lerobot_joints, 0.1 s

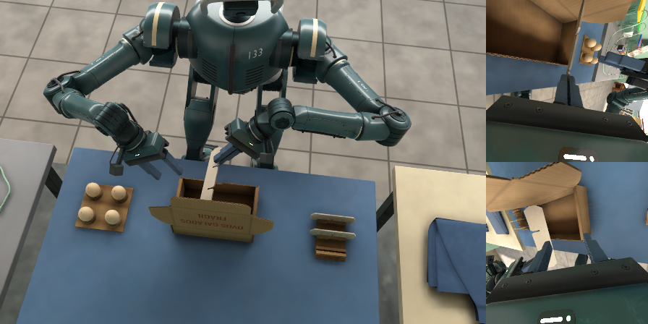R joints 82 45 -53 103 -78 89 61, 467 -123 164, 14 54 -83, 2 -84 -54, 61. L joints 93 43 -74 126 -94 58 91, 404 1 148, 32 -67 -67, -5 -72 69, 2. Torso joints 241. Base. Camera 959 85 1189, -47 -2 -88, -11 99 4
{"right_j1.pos": 82.5, "right_j2.pos": 44.9, "right_j3.pos": -53.2, "right_j4.pos": 102.8, "right_j5.pos": -78.2, "right_j6.pos": 89.3, "right_j7.pos": 60.7, "right_grip.pos": 55, "left_j1.pos": 92.8, "left_j2.pos": 43.4, "left_j3.pos": -73.9, "left_j4.pos": 125.5, "left_j5.pos": -94.2, "left_j6.pos": 58.1, "left_j7.pos": 91.2, "left_grip.pos": 2, "t1.pos": 241.2, "forward.pos": 0.0, "left.pos": 0.0, "turn_left.pos": 0.0}

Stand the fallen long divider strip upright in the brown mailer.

{"right_j1.pos": 83.9, "right_j2.pos": 48.7, "right_j3.pos": -54.7, "right_j4.pos": 104.7, "right_j5.pos": -83.4, "right_j6.pos": 92.2, "right_j7.pos": 57.9, "right_grip.pos": 52, "left_j1.pos": 92.5, "left_j2.pos": 44.0, "left_j3.pos": -73.1, "left_j4.pos": 122.3, "left_j5.pos": -88.5, "left_j6.pos": 59.2, "left_j7.pos": 77.4, "left_grip.pos": 4, "t1.pos": 241.2, "forward.pos": 0.1, "left.pos": 0.1, "turn_left.pos": 0.0}
